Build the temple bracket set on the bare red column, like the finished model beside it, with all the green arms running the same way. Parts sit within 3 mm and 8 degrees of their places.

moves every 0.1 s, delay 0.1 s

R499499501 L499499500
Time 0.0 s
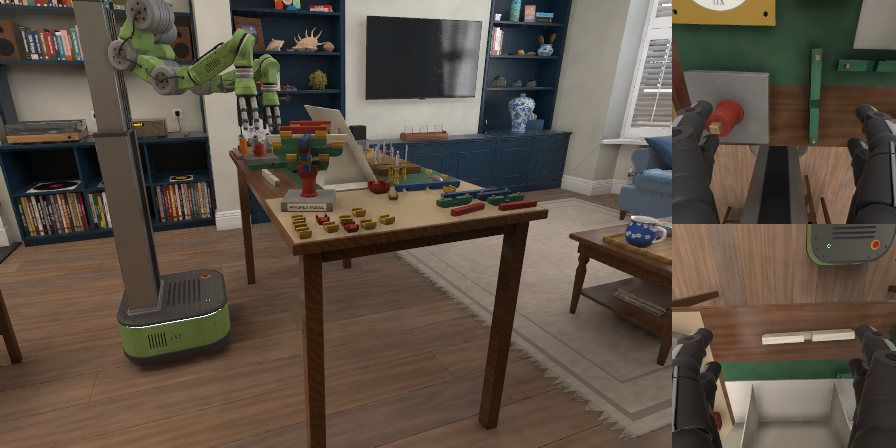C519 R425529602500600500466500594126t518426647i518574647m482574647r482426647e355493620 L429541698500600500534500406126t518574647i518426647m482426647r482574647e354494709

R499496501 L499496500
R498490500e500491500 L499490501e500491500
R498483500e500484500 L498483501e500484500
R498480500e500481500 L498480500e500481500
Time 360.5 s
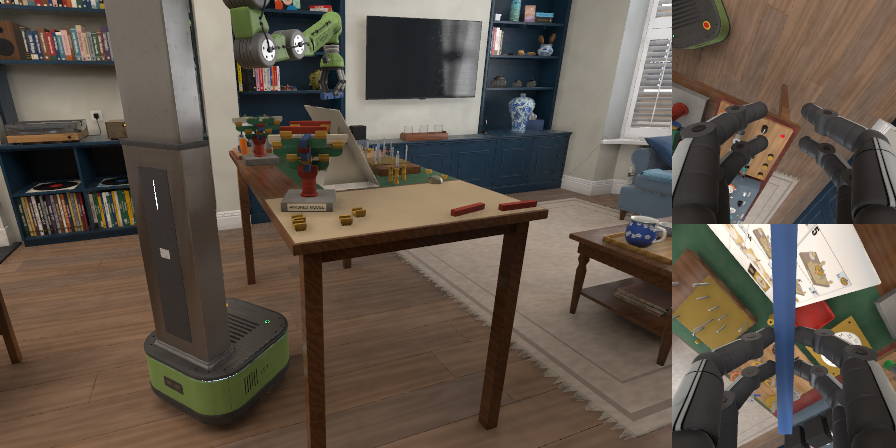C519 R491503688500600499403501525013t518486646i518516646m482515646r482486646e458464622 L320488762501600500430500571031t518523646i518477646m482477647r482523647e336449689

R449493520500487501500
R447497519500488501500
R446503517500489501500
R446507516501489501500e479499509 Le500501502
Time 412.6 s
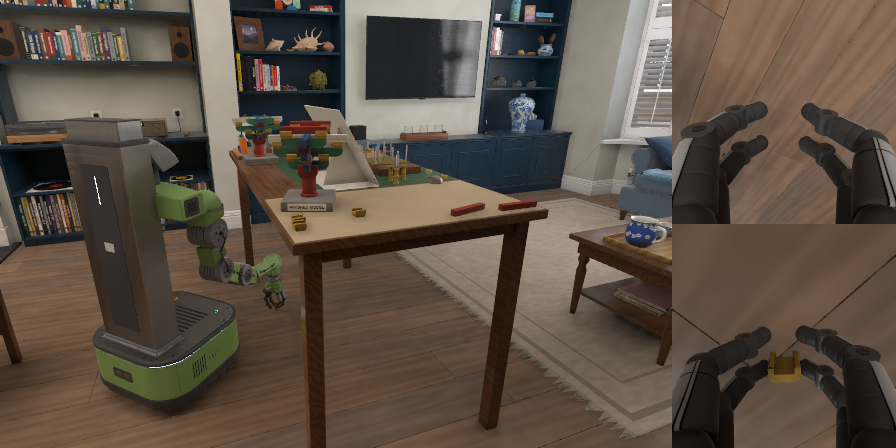C519 R418771711500600500404500527022t518481647i518519647m482521647r482479647e394690640 L246688770501600500424500565031t518523646i518477646m482477647r482523647e269649701

R510498493500464500500
R510499494500464500500
R510499494500465500500m500490497
R510499494500465500500r500510497
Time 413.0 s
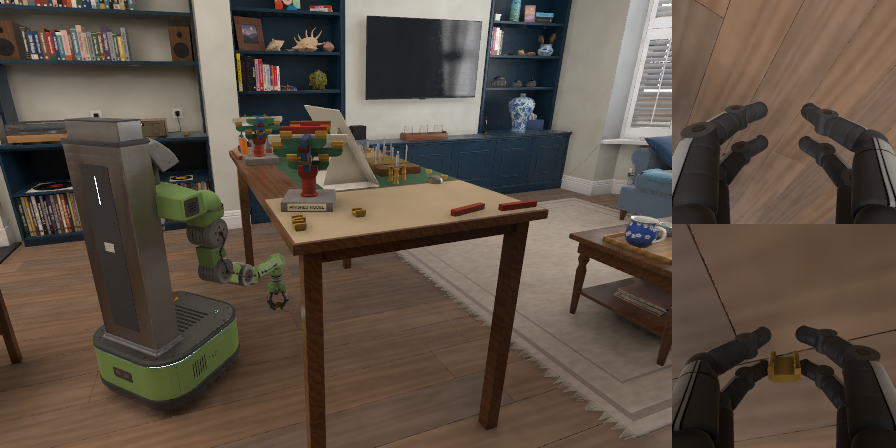C519 R423770708500600500403500474022t518481647i518519647m482521647r482479647e395689638 L246688770501600500424500565031t518523646i518477646m482477647r482523647e269649701

R511500493498465498500
R512500493494466494500m500489497
R513499493492467490500r500511497
R513499492491467488500
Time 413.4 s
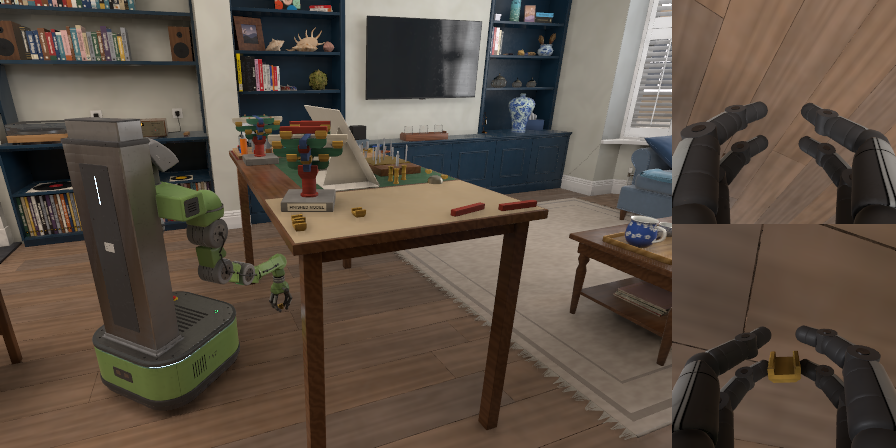C519 R428770704508599494428502430022t518481647i518519647m482521647r482479647e395688639 L246688770501600500424500565031t518523646i518477646m482477647r482523647e269649701

R513500491490468487500m500488497
R515500491491469486500r500512497
R516500489492471483500r500512496
R518501486494474478500m500488496
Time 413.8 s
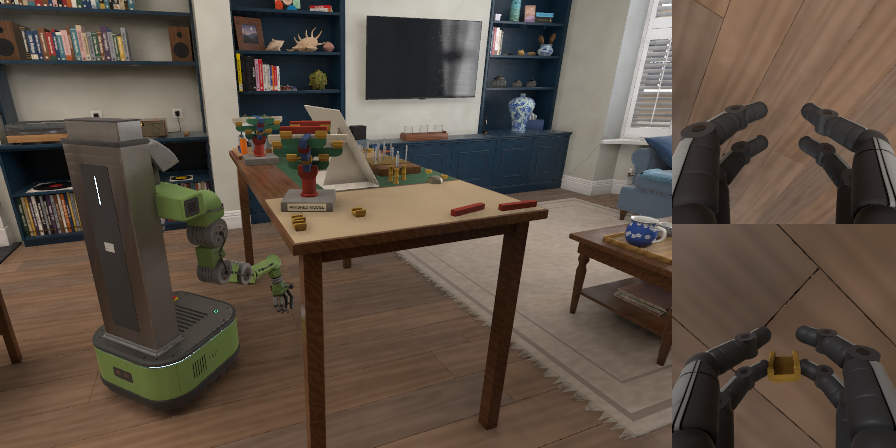C519 R435770700533594489468500405022t518481647i518519647m482521647r482479647e392689636 L246688770501600500424500565031t518523646i518477646m482477647r482523647e269649701

R520501486495477475500m500487496r500513496
R521502485496479473500
R522503484497483471500r500513496
R524506483499491468500m500486496
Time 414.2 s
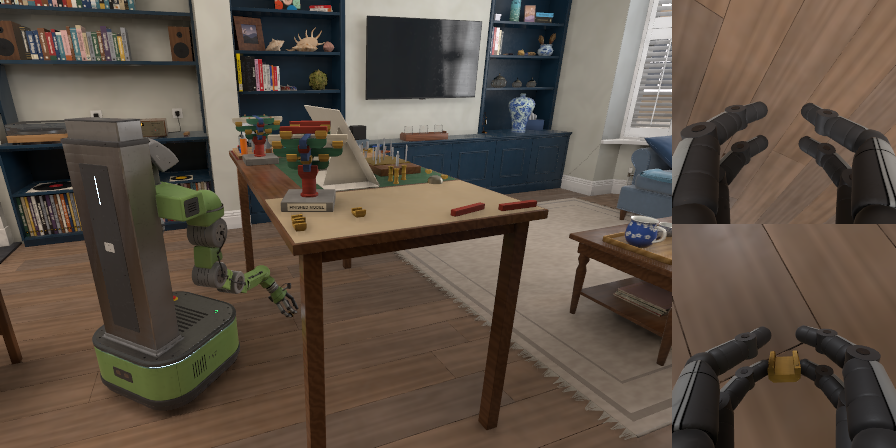C519 R445770693568573498499498400022t518481647i518519647m482521647r482479647e386695625 L246688770501600500424500565031t518523646i518477646m482477647r482523647e269649701

R523507485501498468500
R519507488502500472500r500514495
R513509491502500479500m500486495
R500500499500500500500
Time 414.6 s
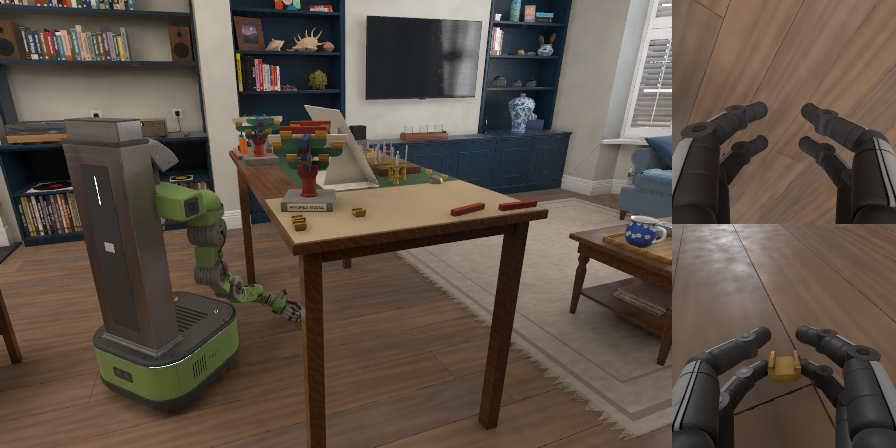C519 R452771689587549499500497400022t518481647i518519647m482521647r482480647e385699626 L246688770501600500424500565031t518523646i518477646m482477647r482523647e269649701

Rm500485495r500515495
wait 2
Rm500485494
R500501498m500484494r500516495
R500494498
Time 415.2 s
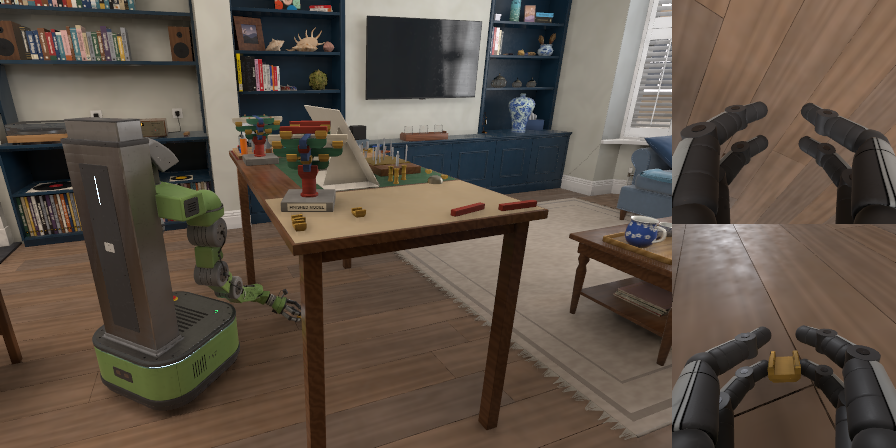C519 R452771689588548499501497400022t518481647i518519647m482520647r482479647e385699626 L246688770501600500424500565031t518523646i518477646m482477647r482523647e269649701

R500485498r500516494
R498477500
R496471502501500501500m500484494r500517494
R486474507500500505500
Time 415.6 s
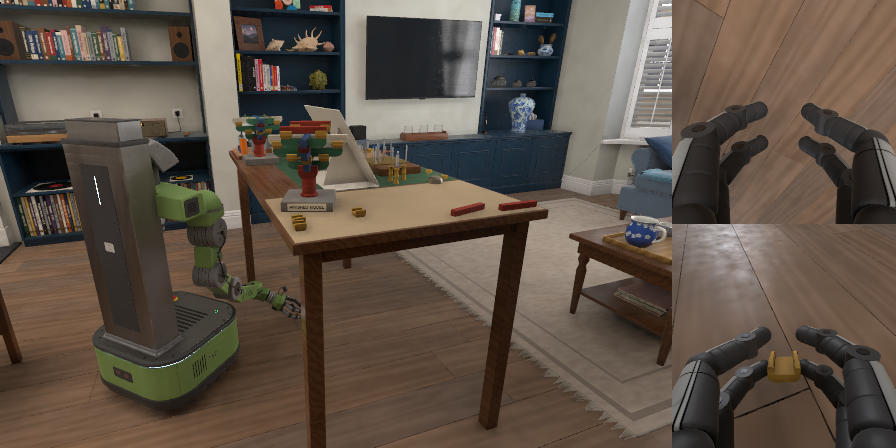C519 R451764689587549499501497400022t518481647i518519647m482520647r482480647e384698622 L246688770501600500424500565031t518523646i518477646m482477647r482523647e269649701

R474478514499499510500r500517494
R463479520498498515500m500483494
R455477523497497518500r500518494
R449476524497497519500
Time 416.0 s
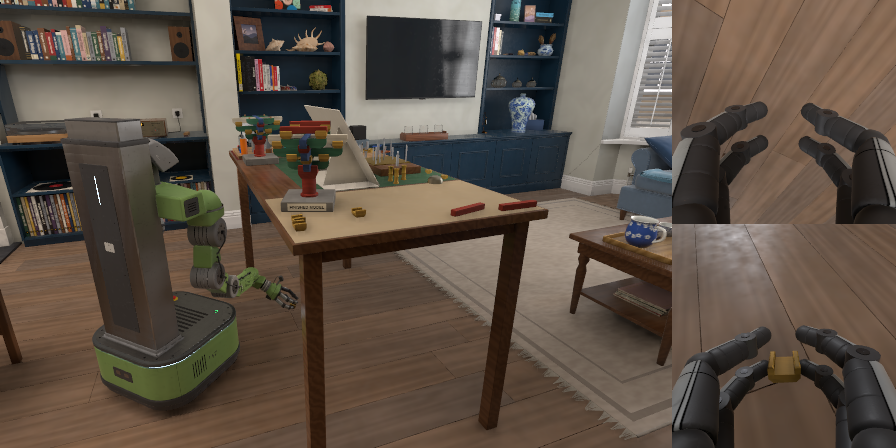C519 R439754696578563501504496400022t518481647i518519647m482520647r482480647e382693623 L246688770501600500424500565031t518523646i518477646m482477647r482523647e269649701

R448478522498497519500m500483493
R446480518498497520500r500518493
R445480516497497520500m500482493
R444481515497497520500r500519493
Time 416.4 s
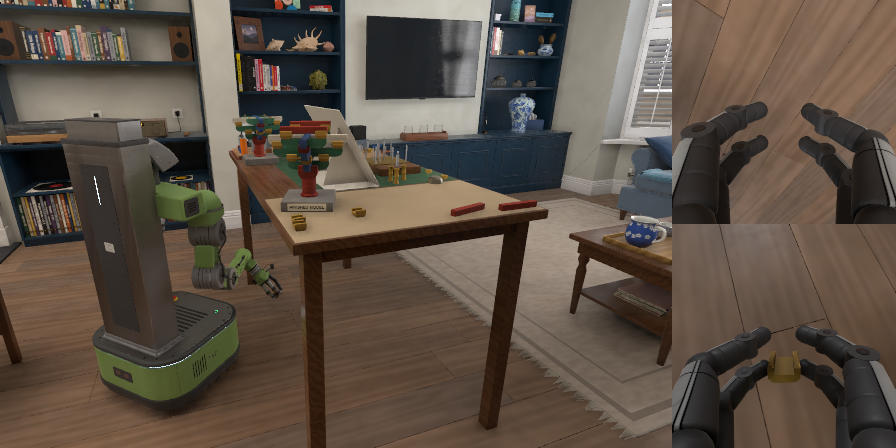C519 R416746706558582502510496401022t518481647i518519647m482520647r482480647e379686629 L246688770501600500424500565031t518523646i518477646m482477647r482523647e269649701

R444481513497497520500
R445478510498497519500
R446473507498498517500
R446471504498498517500r500520493
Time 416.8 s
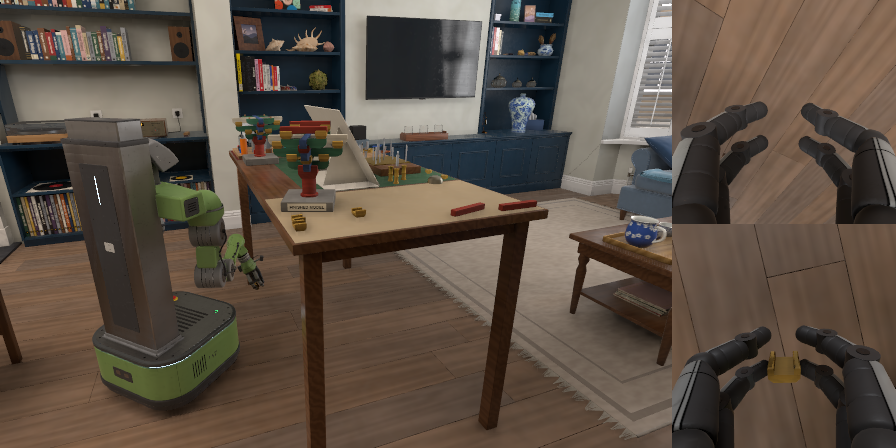C519 R392737712534594503516497401022t518481647i518519647m482520647r482480647e376680634 L246688770501600500424500565031t518523646i518477646m482477647r482523647e269649701

R447470504498498516500m500481493
R449471503498498515500e492481512 Le500501501
R451471502498498515500r500520492
R457468499498498512500
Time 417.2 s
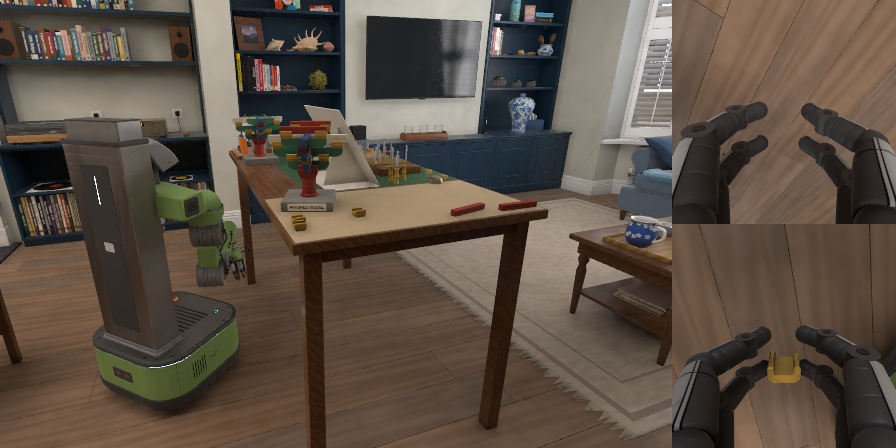C519 R369725714512599502520499402022t518481647i518519647m482520647r482480647e373673638 L246688771501600500424500565031t518523646i518477646m482477647r482523647e269649701

R463464496498499508500r500521492
R470463495499500505500m500480493
R476468494500500503500
R482475495500500503500
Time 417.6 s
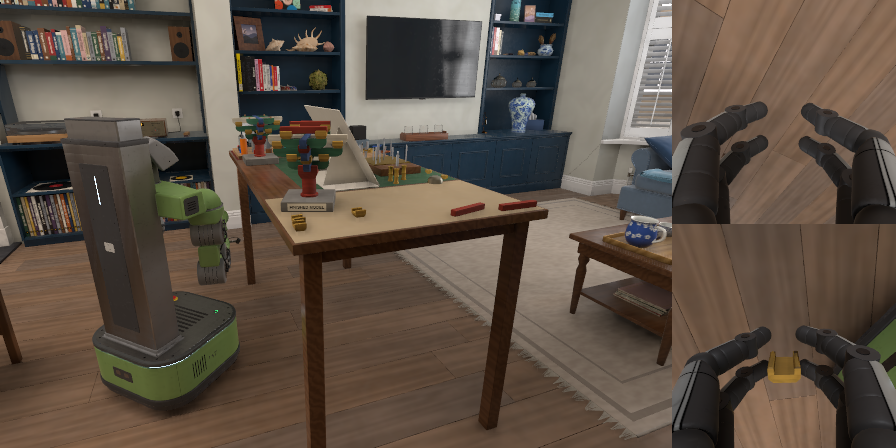C519 R354710713502600501522500402022t518481647i518519647m482520647r482480647e369665640 L246688770501600500424500565031t518523646i518477646m482477647r482523647e269649701

R487482496r500521492
R493490498
Rr500522492
Rm500479492
